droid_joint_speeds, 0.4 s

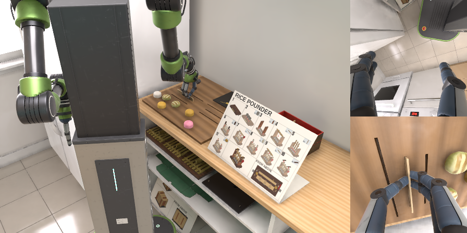R joints 13 15 65 -25 -59 -128, 549 -352 36, -9 13 -99, -55 82 16, 0, tips 0 -7 145, 12 8 146, -12 8 146. L joints 3 -49 131 0 -108 0, 146 224 123, 25 1 -97, -97 -5 -25, 126, tips 0 75 145, 12 -74 147, -12 -74 147. Torso joints 836. Base. Camera -1080 -183 987, 83 -5 -56, -7 -100 -2

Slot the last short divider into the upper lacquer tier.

[0.04, -0.09, 0.38, 0.08, -0.24, -0.14, 1.00, 0.000, 0.000, 0.000, 0.000, 0.000, 0.000, 0.000, 0.000, 0.000, 0.00, 0.00, 0.00, 0.00, 0.00, 0.00, 0.00, 0.000, 0.000, 0.000, 0.000, 0.000, 0.000, 0.000, 0.000, 0.000, 0.000, 0.000, 0.000, 0.000]
